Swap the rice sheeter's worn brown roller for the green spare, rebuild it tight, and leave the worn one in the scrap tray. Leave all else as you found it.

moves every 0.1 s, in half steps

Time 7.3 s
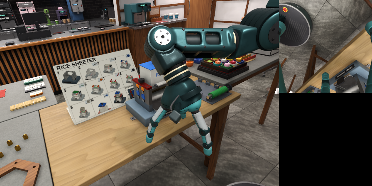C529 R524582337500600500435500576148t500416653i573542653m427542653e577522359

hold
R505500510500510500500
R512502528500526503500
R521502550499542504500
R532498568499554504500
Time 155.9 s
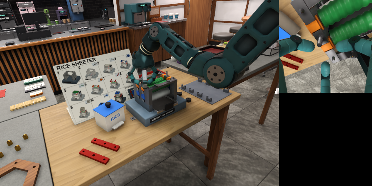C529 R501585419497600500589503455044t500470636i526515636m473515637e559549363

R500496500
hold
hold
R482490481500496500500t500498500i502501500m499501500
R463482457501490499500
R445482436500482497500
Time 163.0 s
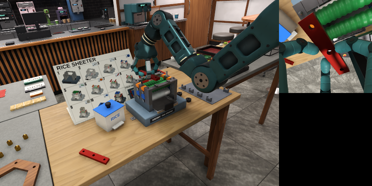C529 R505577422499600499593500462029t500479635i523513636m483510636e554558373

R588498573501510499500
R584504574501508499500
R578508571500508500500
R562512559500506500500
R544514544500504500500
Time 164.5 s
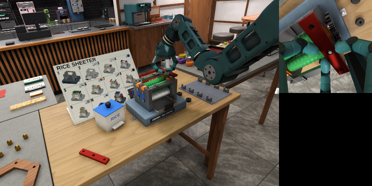C529 R529585444500600499588499453028t500479635i523513636m483510636e566557382

R500524500
R500514500
hold
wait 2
Rt500500499i491495495m504498496
Rt500494502i499499499m496502500
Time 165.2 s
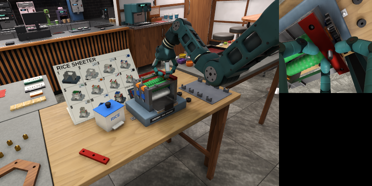C529 R529588444500600499588499453029t500478634i523513636m482510635e566558381

Rt500490503i504502500m491505501
Rt500490503i505503500m490506501
Rt500494500i505503500m491505501
R500496500t500497500m496502500
R500482500t500499499i501500500
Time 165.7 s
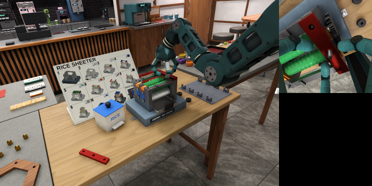C529 R529587444500600499588499453048t500468637i528516636m472516636e566558381

R497464497m501500500
R484456482500498500500t500501500
R469460463500496500500
R449468443
R432478427500498500500
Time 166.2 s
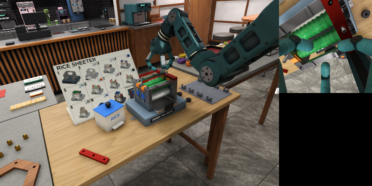C529 R520577435500600500589500455047t500468637i528516636m472516636e562557380

R424490420500496500500
R421502420500494500500
R423512421500492500500
R424520423500490500500
R424528426500488500500
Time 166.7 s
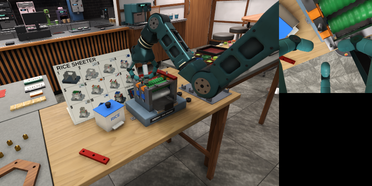C529 R500579414500600501592500461047t500468637i528516636m472516636e553561369

R424536426499486501500
R427542428499484501500
R429546430500484500500
R430548431500482500500
R432550430499482501500
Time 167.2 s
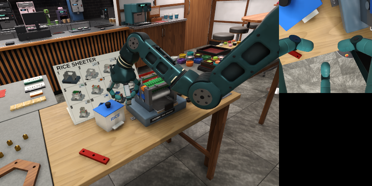C529 R483590396501600500597499474047t500468637i528516636m472516636e547563358

R432552430499482501500
R434554430501480501500
R436554431501480501500
R437556430499480501500
R436554428499482501500
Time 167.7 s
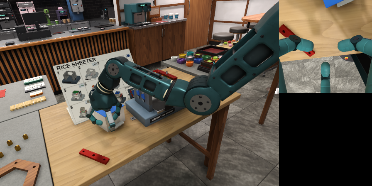C529 R464606375501600500600499494047t500468637i528516636m472516636e541561350

R439556428500482503500
R440556429500482503500
R446558432500482500500
R458552449500486500500
R474544467500490503500
